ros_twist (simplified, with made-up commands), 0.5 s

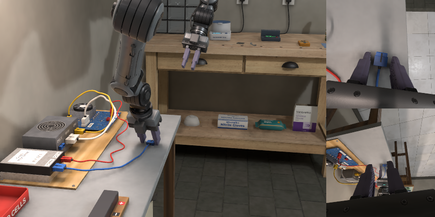R 144 -240 185, 16 56 -81, -99 5 -16, 27. L 199 105 15, -5 -47 -88, -99 12 0, 40. Base. Camera -165 1339 562, 24 -92 -33, -97 -25 0

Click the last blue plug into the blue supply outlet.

right_twist: {linear: {x: 0.000, y: 0.000, z: 0.000}, angular: {x: 0.00, y: 0.00, z: 0.00}}
right_gripper: {position: 0.027}
left_twist: {linear: {x: 0.000, y: -0.003, z: -0.005}, angular: {x: 0.00, y: 0.00, z: 0.00}}
left_gripper: {position: 0.001}
cmd_vel: {linear: {x: 0.000, y: 0.000}, angular: {z: 0.000}}
